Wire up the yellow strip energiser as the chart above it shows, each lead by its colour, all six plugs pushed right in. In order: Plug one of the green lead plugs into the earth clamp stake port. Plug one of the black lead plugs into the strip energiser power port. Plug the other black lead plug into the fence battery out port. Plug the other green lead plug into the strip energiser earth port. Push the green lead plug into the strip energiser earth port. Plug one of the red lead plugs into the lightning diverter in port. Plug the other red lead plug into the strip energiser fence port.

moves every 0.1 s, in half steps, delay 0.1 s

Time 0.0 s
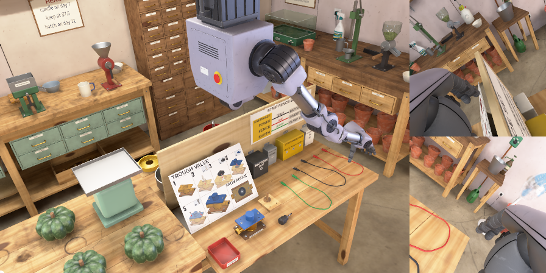C532 R668761599500600501583500555096t515488623i526605624m505606625r484606622l460602603e598670539 L593711692501600500425501433096t515512623i526395624m505394625r484394622l460398603e516681623

hold
Rm500498500
Rm500481499r501490501l500498501
Rm500456485r504458494l505476507
Rm500444462r505437467l511447495
Ri500499500m500458456r504448447l512439467
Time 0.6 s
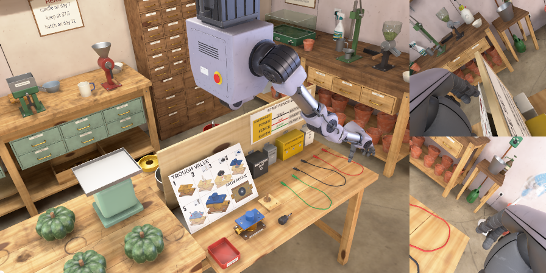C532 R668761599500600501583500555081t515488623i526605624m505562610r488564614l466576610e598670539 L593711692501600500425501433096t515512623i526395624m505394625r484394622l460398603e516681623

Rm500481468r501477456l507461453
Rr500496478l502489465
Ri500501500m500499494r500499493l499502485
Ri500499501m500500495r500500495l500501494
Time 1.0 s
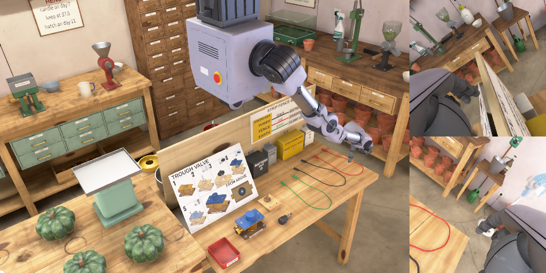C532 R668761599500600501583500555071t515488623i526605624m505543578r489540570l473538563e598670539 L593711692501600500425501433096t515512623i526395624m505394625r484394622l460398603e516681623

Rt500503501i499492501 L498486506503500499500
Rt500507501i499488501 L492462514505498498500
Rt500510501i499488500 L486436524508496497500
Rt500511501i499489496 L482414529511496494500
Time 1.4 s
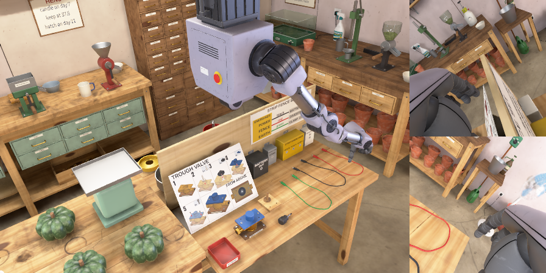C532 R668761599500600501583500555061t515493624i525595626m505543574r489540566l473538560e598670539 L592705694502600503426503433096t515512623i526395624m505394625r484394622l460398603e516681624

Rt500510498i499490491 L480400528512496492500
Rt500511493i499490487 L478398521512496492500
Rt500511488i499491488 L478394517511496489500
Rt500510486i499491493 L477392510511496489500
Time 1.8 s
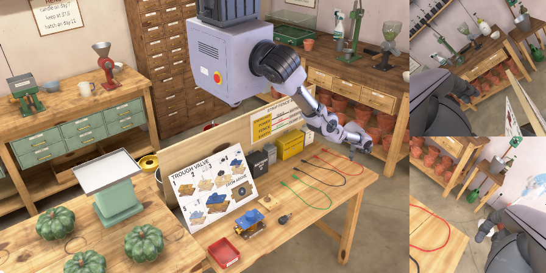C532 R668761599500600501583500555037t515509618i524579613m505543574r489540566l473538560e598670539 L587681700509599513429516431096t515512623i526395624m505394625r484394622l460398603e516680630

Rt500510490i499490497 L473396502511496489500
Rt500510495i499490499 L474396496512496487500
Rt500511498i499494499 L471400490510498487500
Rt500506500i500496500 L469400485508498486500
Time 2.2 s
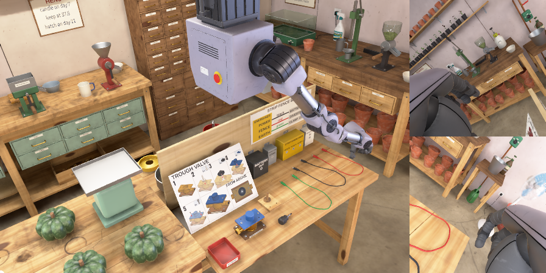C532 R668761599500600501583500555021t515520609i523568610m505543574r489540566l473538560e598670539 L582661700517596521433527431096t515512623i526395624m505394625r484394622l460398603e518679633

L473418482507498488500
L478438485506498490500
Rt500501500 L489464491502500494500
hold
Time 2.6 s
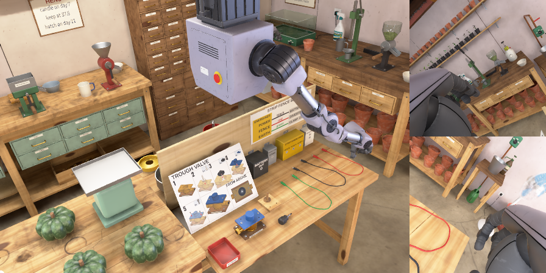C532 R668761599500600501583500555015t515525609i523566610m505543574r489540566l473538560e598670539 L577644697525593526436536432096t515512623i526395624m505394625r484394622l460398603e521677637

Rt500502500 L500498500
Rt500500499i500498499
Ri500501500
Rt500501500i500501500 L500500500
R502498501503502499500i500501500
R504494500509504495500
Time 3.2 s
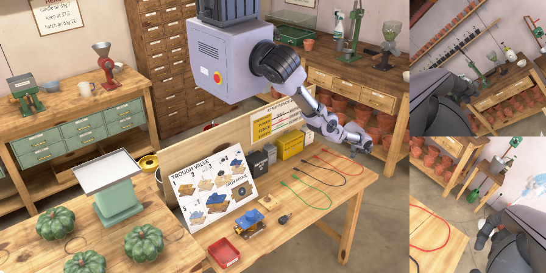C532 R668761599500600501583500555013t516526608i523566610m505543574r489540566l473538560e597670538 L577644697525593525436536432096t515512623i526395624m505394625r484394622l460398603e521676638

R506492496514508493500
R508488492519510491500
R509480489524514488500
R510472480528518485500
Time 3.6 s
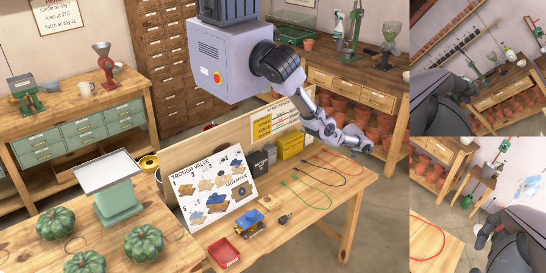C532 R669759599505599510586491550013t516527609i523566609m505543574r489540566l473538560e594673535 L577644697525593525436536432096t515512623i526395624m505394625r484394622l460398603e521676638

R512464470532522481500
R511454457534526480500
R509446441537532478500
R503438424539536479500
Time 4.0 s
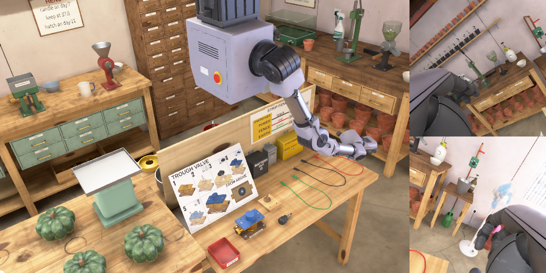C532 R673751594520593530590470532013t516527609i523566609m505543574r489540566l473538560e585679526 L577644697525593525436536432096t515512623i526395624m505394625r484394622l460398603e521676638

R497432408538540481500
R490428388535544482500
R480432375535548484500
R472436363535550488500
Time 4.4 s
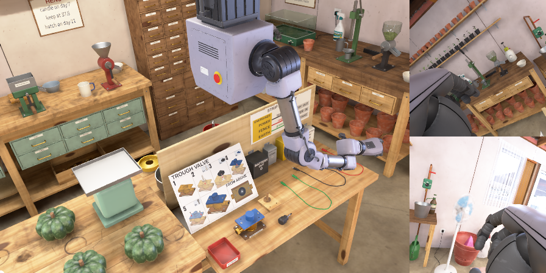C532 R673735571547576545587453490013t516527609i523566609m505543574r489540566l473538560e564684507 L577644697525593525436536432096t515512623i526395624m505394625r484394622l460398603e521676638

R461446354532552496500
R448454347530554501500
R437468349527554507500
R431480357524550514500
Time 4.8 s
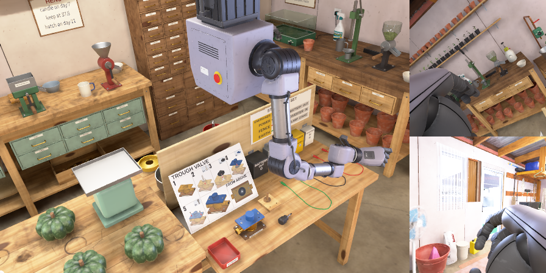C532 R664723540564566540575459449013t516527609i523566609m505543574r489540566l473538560e547681490 L577644697525593525436536432096t515512623i526395624m505394625r484394622l460398603e521676638

R421492366521548522500
R413502380519544527500
R408510397518540531500
R407514412514536534500
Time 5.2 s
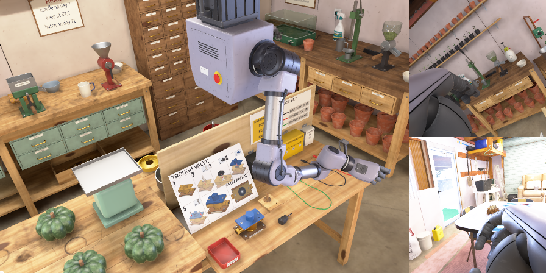C532 R649722515564570531561478424013t516527609i523566609m505543574r489540566l473538560e536675478 L577644697525593525436536432096t515512623i526395624m505394625r484394622l460398603e521676638

R407516432512530535500
R411514448509524536500
R417512459508520534500
R427510468507516531500
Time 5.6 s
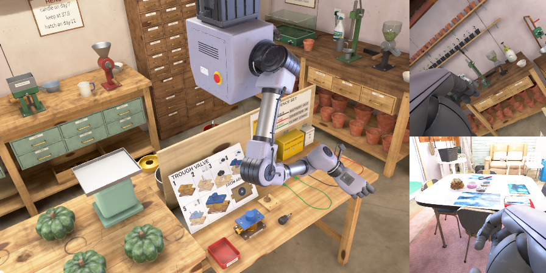C532 R626725498549583526544502410013t516527609i523566609m505543574r489540566l473538560e524663467 L577644697525593525436536432096t515512623i526395624m505394625r484394622l460398603e521676638

R438508477505510526500
R454506485503508519500
R469504492501506513500
R486502498
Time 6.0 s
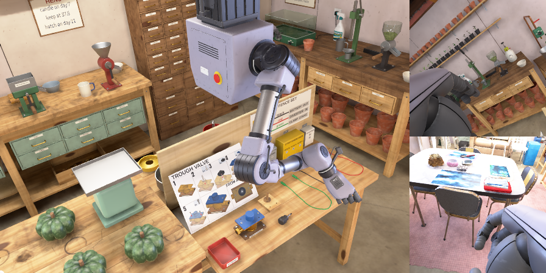C532 R614727494537589526535512407013t516527609i523566609m505543574r489540566l473538560e521659463 L577644697525593525436536432096t515512623i526395624m505394625r484394622l460398603e521676638

R496500500501500503500
hold
hold
hold
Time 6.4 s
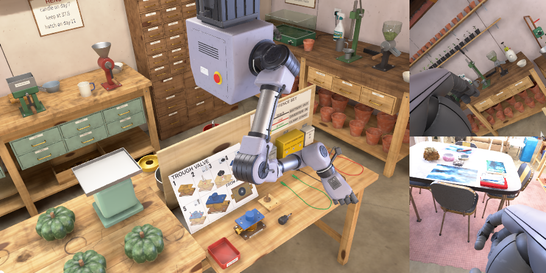C532 R612727494535590526535513407013t516527609i523566609m505543574r489540566l473538560e520658463 L577644697525593525436536432096t515512623i526395624m505394625r484394622l460398603e521676638

B500500502
B499499506
B498499513
B497498520
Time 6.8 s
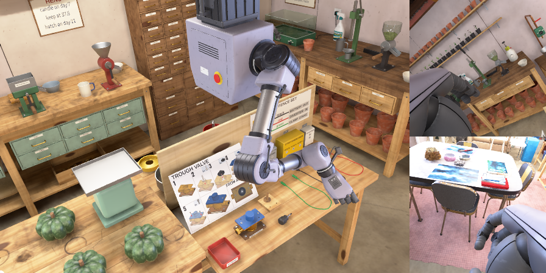C532 R613727495535590526537513408013t516527609i523566609m505543574r489540566l473538560e522658463 L574644697525593526437536431096t515512623i526395624m505394625r484394622l460398603e520676637

R500500500 B496498527
B495497533
B494497541
B493496547
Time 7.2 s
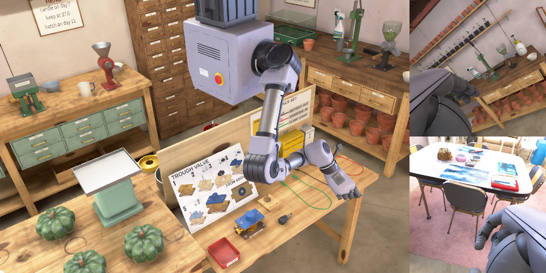C532 R618727503532590530545513412013t516527609i523566609m505543574r489540566l473538560e531658462 L560644701522593528445536425096t515512623i526395624m505394625r484394622l460398603e511676636

B492495552
B491494557
B491494563
B490494567
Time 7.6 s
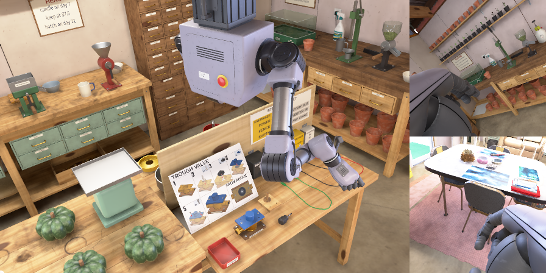C532 R625727518526590535559513421013t516527609i523566609m505543574r489540566l473538560e545658462 L534644703517593531458536417096t515512623i526395624m505394625r484394622l460398603e496676630

B490494572
B489493573
B489492578
B488492580
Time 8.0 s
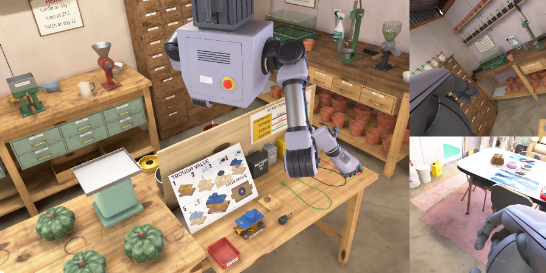C532 R629727536519590539574513434013t516527609i523566609m505543574r489540566l473538560e559659466 L504644700511593534475536410096t515512623i526395624m505394625r484394622l460398603e483676623

B488493582
B488493583
B488492586
B487491587
